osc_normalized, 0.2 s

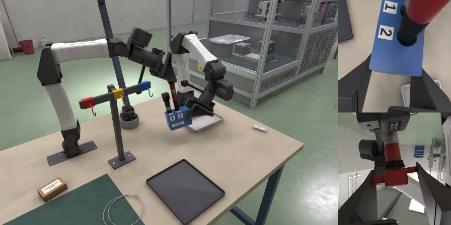R 199 121 1135, 25 85 -45, -96 15 -25, 66. L 252 159 979, -3 -63 -78, -92 33 -23, 60. Camera 920 -380 1493, -71 49 -51, 57 82 -1

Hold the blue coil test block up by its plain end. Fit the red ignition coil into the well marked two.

[0.003, -0.001, -0.015, -0.001, -0.003, -0.011, -0.50, 0.000, 0.000, 0.000, 0.000, 0.000, 0.000, -0.33]
